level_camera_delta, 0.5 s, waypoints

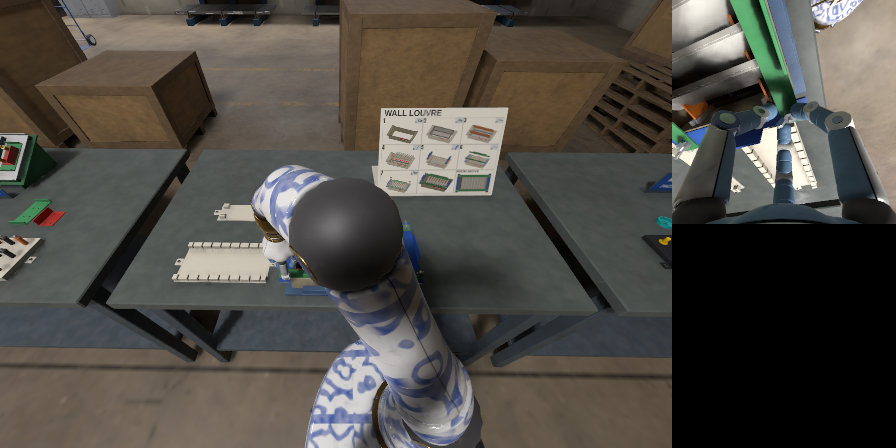R -136 602 370, -1 100 0, -76 -1 -65, 19, tips 0 -18 147, 15 9 147, -15 9 147. Base. Head 0 49. Camera 1544, 0 75 66, 100 0 0

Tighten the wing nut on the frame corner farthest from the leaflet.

R502500494499586500499t500500500i500501499m500499499 B500500500
